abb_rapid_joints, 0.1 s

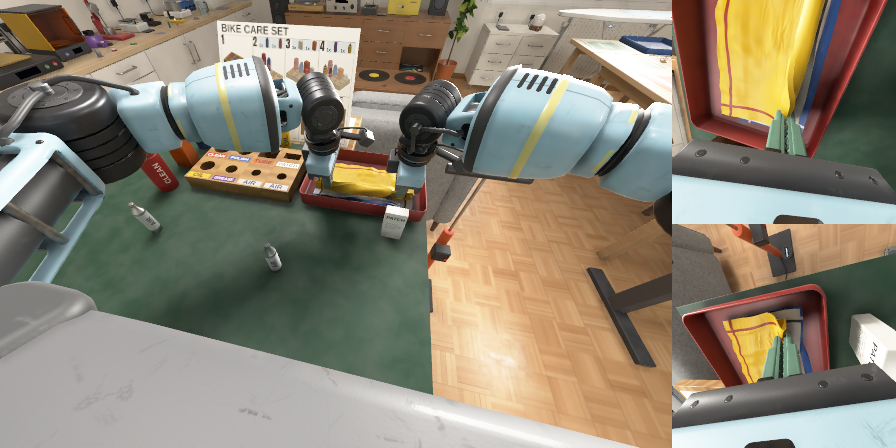R joints 127 14 -103 78 -91 76 -26, 609 -53 44, 21 0 -98, -98 -1 -21, 2. L joints 123 26 -97 85 83 -79 -31, 609 124 42, 21 0 -98, -98 1 -21, 2. Torso joints 381. Base. Head 12 52. Camera 197 16 416, 60 13 -79, 21 -98 0
T_ROB_R: MoveAbsJ [126.7,14.5,-102.6,77.9,-91.3,75.9,-26.3], vmax, fine, tool0;
T_ROB_R: g_MoveTo 2.2;
T_ROB_L: MoveAbsJ [122.6,25.8,-96.5,85.0,83.2,-79.3,-30.6], vmax, fine, tool0;
T_ROB_L: g_MoveTo 2.2;
Set_torso [380.7];
Set_base [0.0,0.0,0.0];
Set_head [12.1,52.1];

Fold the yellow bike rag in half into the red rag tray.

T_ROB_R: MoveAbsJ [127.3,14.9,-104.1,79.8,-90.8,74.8,-25.0], vmax, fine, tool0;
T_ROB_R: g_MoveTo 0.0;
T_ROB_L: MoveAbsJ [122.3,26.4,-96.7,86.6,82.7,-79.0,-29.4], vmax, fine, tool0;
T_ROB_L: g_MoveTo 0.0;
Set_base [-0.1,0.2,0.0];
